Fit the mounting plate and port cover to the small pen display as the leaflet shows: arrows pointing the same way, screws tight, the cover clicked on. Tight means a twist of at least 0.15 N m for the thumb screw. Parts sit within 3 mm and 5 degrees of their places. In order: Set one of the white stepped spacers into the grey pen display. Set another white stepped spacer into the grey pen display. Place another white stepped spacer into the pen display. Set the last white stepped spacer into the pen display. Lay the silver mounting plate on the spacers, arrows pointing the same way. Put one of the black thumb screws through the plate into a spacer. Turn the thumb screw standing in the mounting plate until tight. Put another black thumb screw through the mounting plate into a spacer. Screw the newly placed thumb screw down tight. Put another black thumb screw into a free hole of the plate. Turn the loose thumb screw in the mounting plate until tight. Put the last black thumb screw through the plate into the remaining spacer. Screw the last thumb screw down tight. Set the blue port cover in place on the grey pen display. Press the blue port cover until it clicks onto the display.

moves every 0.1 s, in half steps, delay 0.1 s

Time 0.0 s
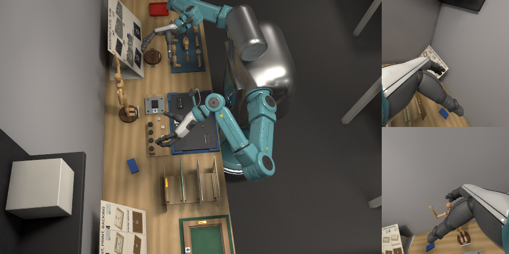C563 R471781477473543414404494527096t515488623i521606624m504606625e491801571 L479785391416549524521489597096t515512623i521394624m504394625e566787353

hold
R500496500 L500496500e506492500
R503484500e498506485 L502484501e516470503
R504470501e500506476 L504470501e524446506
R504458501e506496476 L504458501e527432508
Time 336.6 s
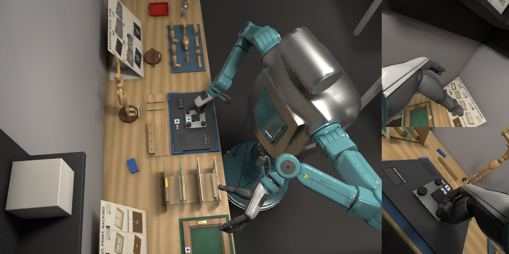C563 R523885467502600501404502472000t503537624i527559625m507544570e581817535 L527747307413549505500489599096t515512623i521394624m504394625e635728301

Rt513507498
Rt513508497i494489495
Rt514509497i494489495
Rt514510496i494488495
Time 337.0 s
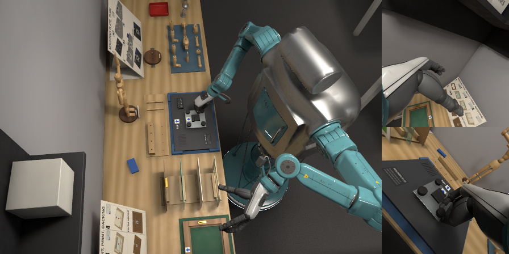C563 R523885467502600501404502472005t506533624i522562625m507544570e581816535 L527747307413549505500489599096t515512623i521394624m504394625e635728301

Rt514512496
hold
Rt506498500i498501500
Rt505496500i499504500
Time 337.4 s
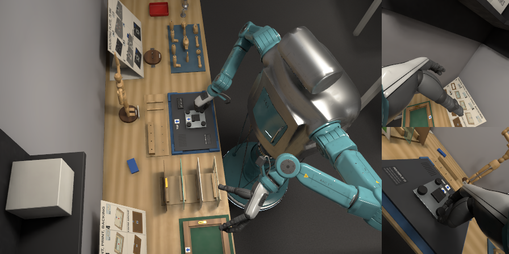C563 R523886467502600501404502472009t513530624i516563625m507544570e581816535 L527747307413549505500489599096t515512623i521394624m504394625e635728301

Rt504495500i499505500
Rt499497500i502503500
Rt490499500i508500500
Rt485504500i513496500
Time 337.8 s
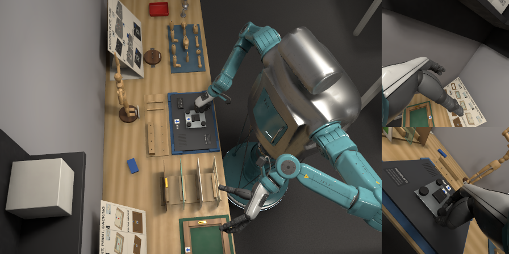C563 R524885466502600500404503471015t513525624i518568625m507544570e581817535 L528747307413549505500489599096t515512623i521394624m504394625e635728301

Rt485507500i514493500
Rt493509500i508492500
Rt502511499i500490498
Rt510514498i495487496
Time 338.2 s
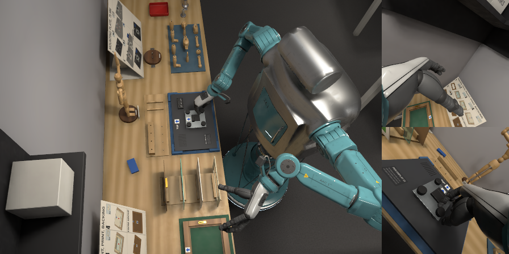C563 R523885467502600501404502472002t501534624i530560625m507544570e581816535 L527747308413549505500489599096t515512623i521394624m504394625e635728301

Rt511513498i493486495
Rt510505500i494490497
Rt511504499i494490496
Rt512505499i494490496
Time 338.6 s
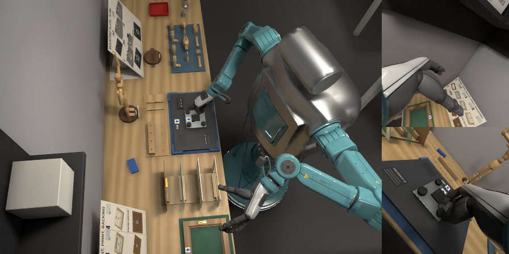C563 R523885467502600501404502472000t503538624i526560625m507544570e581817535 L527747307413549505500489599096t515512623i521394624m504394625e635728301

Rt513506498i494489495
Rt513508497i494489495
Rt514509496i495488495
Ri496487495
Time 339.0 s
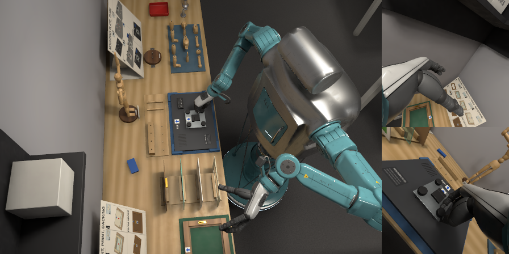C563 R523885467502600501404502472005t507533623i520562625m507544570e581816535 L527747307413549505500489599096t515512623i521394624m504394625e635728301

Rt513512496
Ri500486496
Rt506496500i499503500
Rt505494500i499505500
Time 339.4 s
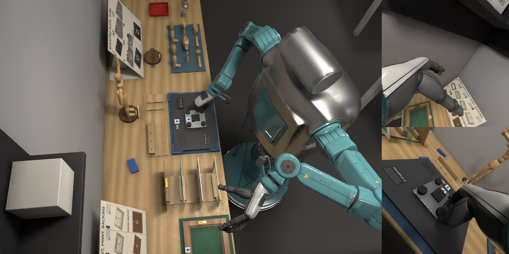C563 R523885467502600501404502472009t513530624i515564625m507544570e581816535 L528747307413549505500489599096t515512623i521394624m504394625e635728301

Rt502495500i500505500
Rt494498500i506502500
Rt487502500i512498500
Rt484506500i514494500
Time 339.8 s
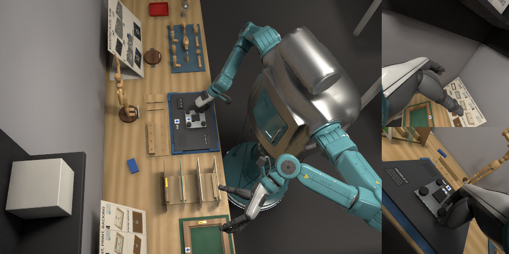C563 R524885466502600500404503471015t510526624i521568625m507544570e581817535 L528747307413549505500489599096t515512623i521394624m504394625e635728301

Rt489508500i510492499
Rt498510500i503491499
Rt507513499i497489497
Rt511514498i494486496
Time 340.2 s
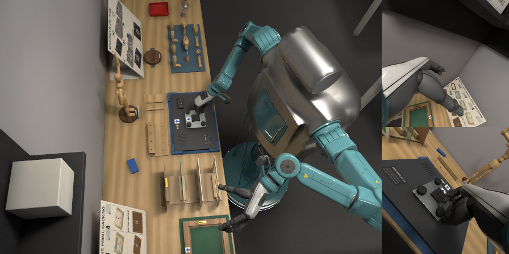C563 R523885467502600501404502472000t502536624i529559625m507544570e581816535 L527747307413549505500489599096t515512623i521394624m504394625e635728301

Rt511507499i494489497
Rt511506499
Rt512506499i494490496
Rt513507498i494489495
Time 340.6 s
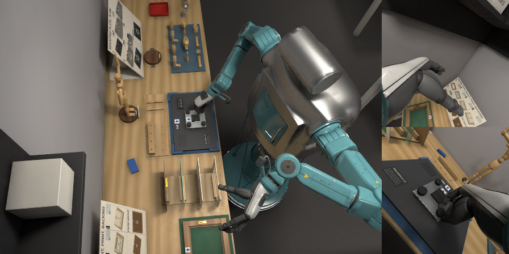C563 R523885467502600501404502472001t503536624i526560626m507544570e581816535 L527747307413549505500489599096t515512623i521394624m504394625e635728301

Rt514508497i494489495
Ri494489495
Rt514511496i495488495
Ri496487496
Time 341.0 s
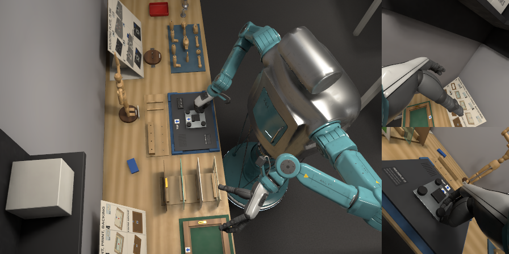C563 R523886467502600501404502472006t508532624i519563625m507544570e581816535 L527747307413549505500489599096t515512623i521394624m504394625e635728301

Rt512513496
Rt507498500i498502500
Rt505495500i499505500
Rt504495500
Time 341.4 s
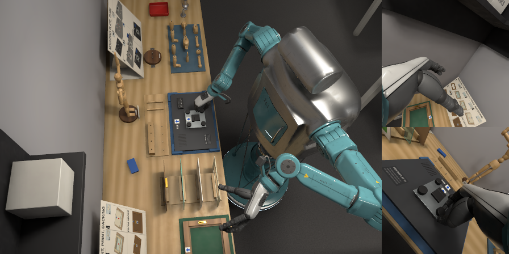C563 R523885467502600501404502471012t515528624i515566625m507544570e581816535 L528747307413549505500489599096t515512623i521394624m504394625e635728301

Rt497497500i504502500
Rt489500500i510499500
Rt484505500i514495500
Rt486507500i513493500
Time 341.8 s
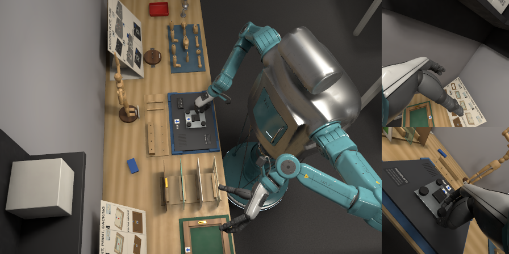C563 R524886466503600500404503471013t506527624i524566626m507544570e581817535 L528747307413549505500489599096t515512623i521394624m504394625e635728301

Rt494509500i505492499
Rt504512499i498490498
Rt511514498i494487496
Rt512509499
